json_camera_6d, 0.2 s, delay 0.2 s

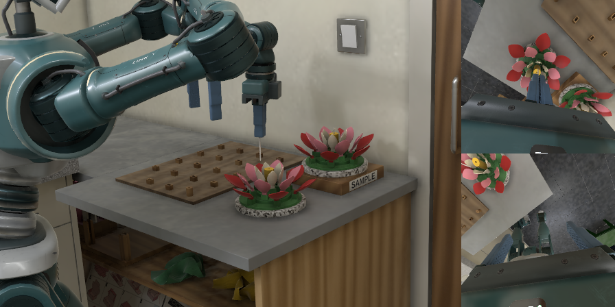R -49 -88 1452, 6 96 28, 36 24 -90, 110. L 65 -50 1698, 1 96 29, 33 -28 90, 1. Base. Camera 1472, -6 -96 -28
{"right": {"position": [-0.049, -0.088, 1.452], "rotation": [0.930, -0.155, 0.334, 0.364, 0.244, -0.899], "gripper": 0.110}, "left": {"position": [0.065, -0.050, 1.698], "rotation": [-0.944, -0.085, 0.319, 0.330, -0.277, 0.903], "gripper": 0.001}, "base": [0.000, 0.000, 0.000]}

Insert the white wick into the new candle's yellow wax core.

{"right": {"position": [-0.049, -0.088, 1.453], "rotation": [0.930, -0.155, 0.334, 0.364, 0.245, -0.899], "gripper": 0.110}, "left": {"position": [0.083, -0.037, 1.695], "rotation": [-0.944, -0.084, 0.318, 0.329, -0.286, 0.900], "gripper": 0.000}, "base": [0.000, 0.000, 0.000]}
